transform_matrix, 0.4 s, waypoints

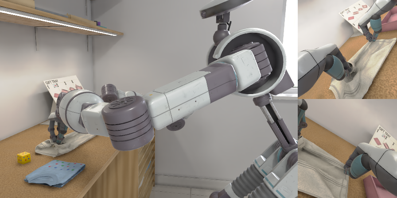R 843 -136 33, 23 -5 -97, 95 -18 24, 0, tips 20 46 153, 28 61 154, 5 59 154. L 860 75 43, 19 -15 -97, -77 59 -24, 0, tips 14 -44 153, 28 -52 151, 5 -61 154. Base. Camera 281 1144 428, 15 -97 -17, -99 -15 0
right matrix: 0.187 0.955 0.232 0.843 0.982 -0.181 -0.047 -0.136 -0.003 0.237 -0.972 0.033; gripper: 0.000; thumb: 0.020 0.046 0.153; index: 0.028 0.061 0.154; middle: 0.005 0.059 0.154
left matrix: -0.607 -0.773 0.185 0.860 -0.795 0.589 -0.146 0.075 0.004 -0.236 -0.972 0.043; gripper: 0.000; thumb: 0.014 -0.044 0.153; index: 0.028 -0.052 0.151; middle: 0.005 -0.061 0.154
base: 0.000 0.000 0.000

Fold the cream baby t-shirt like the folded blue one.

right matrix: 0.186 0.955 0.231 0.842 0.983 -0.180 -0.047 -0.136 -0.003 0.236 -0.972 0.030; thumb: 0.024 0.069 0.144; index: 0.029 0.045 0.147; middle: 0.006 0.052 0.151
left matrix: -0.608 -0.771 0.190 0.859 -0.794 0.588 -0.152 0.075 0.005 -0.243 -0.970 0.039; thumb: 0.023 -0.069 0.144; index: 0.029 -0.045 0.147; middle: 0.006 -0.054 0.150
